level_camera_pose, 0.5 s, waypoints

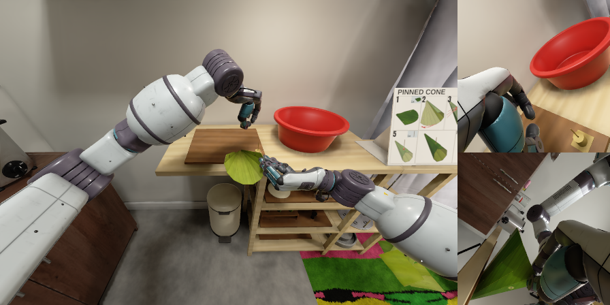R 122 322 405, -59 -13 80, -80 -6 -60, 0, tips 21 50 152, 25 65 154, 9 56 78. L 82 256 550, 7 98 19, -54 20 -81, 1, tips 24 -41 133, 27 -72 135, 9 -54 92. Base. Head 0 36. Camera 403, 0 58 81, 100 0 0
R531580351441487580420494440000t500500500i500500500m500500500 L520564387507598519446520419001t500500500i500500500m500500500 B500500500 E500500

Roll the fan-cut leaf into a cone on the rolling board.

R531581351441486580420493440000t506523490i505476489 L527571385504599513471514405001t500499500i500498500m500500501
